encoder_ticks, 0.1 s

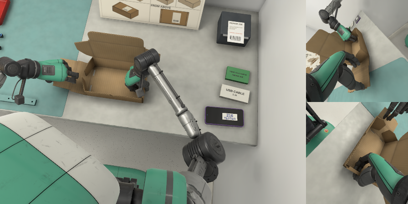R joints 41 23 -48 86 49 -89 -48, 464 -102 821, 2 -43 -90, 2 90 -43, 7, tips 15 37 122, 22 58 121, 5 59 121, -11 44 57, -22 42 51. L joints 10 43 -16 107 75 -64 -67, 444 182 859, 28 -7 -96, -15 98 -12, 58, tips 9 2 124, 23 -70 125, 6 -71 125, -10 -40 66, -22 -39 59. Torso joints 306. Base. Camera 49 -169 1829, 34 2 -94, 14 -99 3
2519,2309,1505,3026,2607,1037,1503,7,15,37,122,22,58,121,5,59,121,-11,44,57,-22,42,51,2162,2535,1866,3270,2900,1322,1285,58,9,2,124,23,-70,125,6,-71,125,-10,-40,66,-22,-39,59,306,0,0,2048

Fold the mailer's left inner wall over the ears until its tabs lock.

2524,2299,1490,3014,2594,1033,1510,0,19,65,108,21,52,120,5,52,119,-11,44,56,-21,41,51,2185,2507,1818,3275,2848,1330,1313,23,18,-34,123,23,-70,126,7,-70,125,-10,-40,66,-21,-39,59,306,0,0,2048
